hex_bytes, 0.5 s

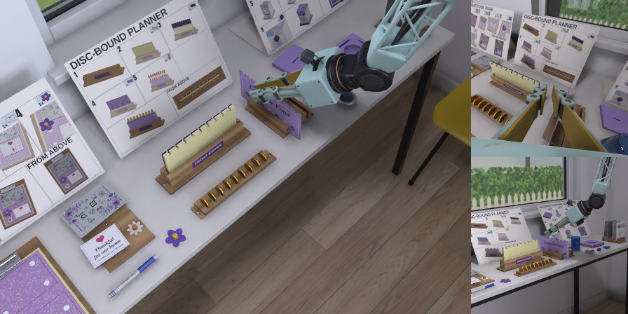R 3 1024 963, -74 57 36, 45 1 89, 16. Camera 1186, -5 80 59, 100 6 0

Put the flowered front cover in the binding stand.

7339CB6F04BE7FCA53E8B
